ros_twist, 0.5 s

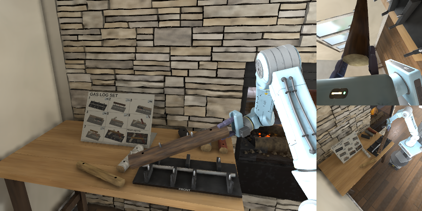R 396 -252 214, 59 75 -31, -15 -27 -95, 47. Base. Camera 189 520 615, 52 -78 -33, -84 -55 -2

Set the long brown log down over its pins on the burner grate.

twist: {linear: {x: -0.022, y: -0.121, z: -0.170}, angular: {x: 0.40, y: -0.30, z: -0.46}}
gripper: {position: 0.037}
cmd_vel: {linear: {x: 0.000, y: 0.000}, angular: {z: 0.000}}
